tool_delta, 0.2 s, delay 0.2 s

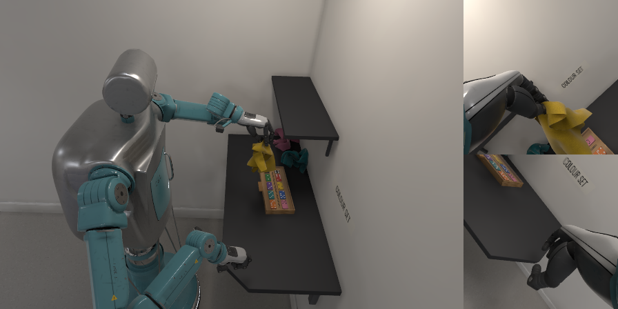R 29 888 517, 0 100 0, 97 0 23, 23, tips 16 21 106, 16 73 108, 6 44 74. L 140 599 845, 45 89 -7, -88 45 13, 0, tips 10 -39 124, 21 -47 125, 4 -52 126. Base. Camera 961, 2 61 79, 100 -3 0

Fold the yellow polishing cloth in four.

R500500500500500500501t500500500i500500500m500500500 L568486507502504507500t511457476i496526484m501516491 B500500500
